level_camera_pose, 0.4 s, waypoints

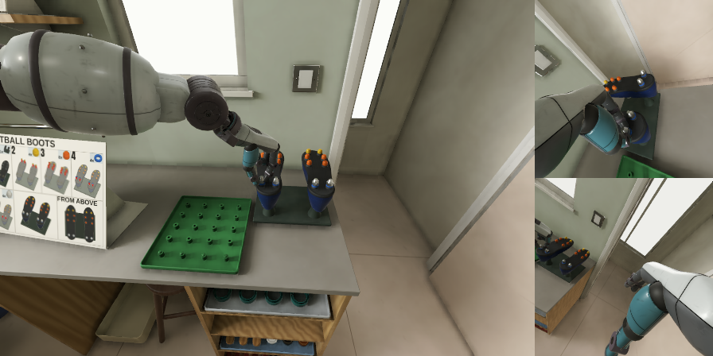R 449 45 202, 0 100 0, 5 0 100, 119, tips 21 -14 152, 30 130 154, 6 130 155. L -16 340 472, 0 100 3, -82 2 -58, 2, tips 21 -41 153, 25 -72 155, 9 -56 79. Base. Head 3 36. Camera 515, 0 59 81, 100 0 0
R612511301500600500505500600119t500500500i500500500m500500500 L496585368500600503418502442002t500500500i500500500m500500500 B500500500 E500500

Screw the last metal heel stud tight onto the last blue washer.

L496585368501600501401501488000t505479493i502519493
